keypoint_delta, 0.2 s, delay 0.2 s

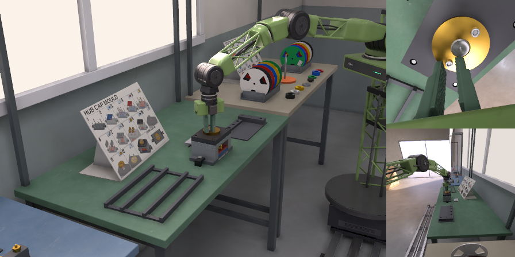R 56 677 1649, 1 100 -1, 93 0 36, 16. Base. Camera 788, -1 37 93, 100 2 0

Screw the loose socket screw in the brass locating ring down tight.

R499500502504500504497500496
